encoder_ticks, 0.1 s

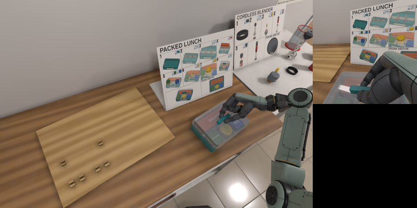R joints 21 13 104 57 -107 -8, 525 44 978, -34 62 -71, 90 44 -4, 1, tips 19 42 149, 22 69 150, 8 54 76, -13 52 68. Torso joints 685. Camera 142 408 1605, 58 -10 -80, -7 -99 8
2292,2196,3232,2700,828,1959,1,19,42,149,22,69,150,8,54,76,-13,52,68,685

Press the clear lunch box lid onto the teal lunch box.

2292,2187,3220,2694,840,1941,0,23,61,142,25,51,143,8,54,76,-13,52,68,685
